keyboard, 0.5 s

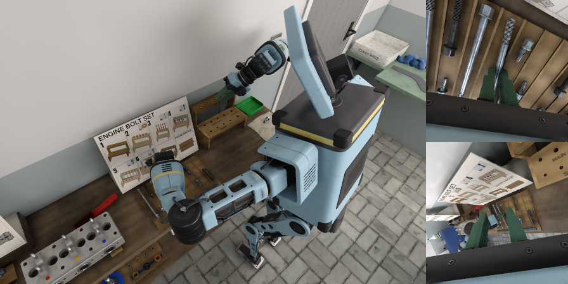R 74 659 795, -66 75 -9, 68 64 36, 30. L -132 973 553, 0 100 2, 65 -1 76, 9. Base. Camera 1002, 5 76 65, 100 -7 0

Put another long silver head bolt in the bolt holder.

L> d34 r80 w52 k1 q16 l13 x9
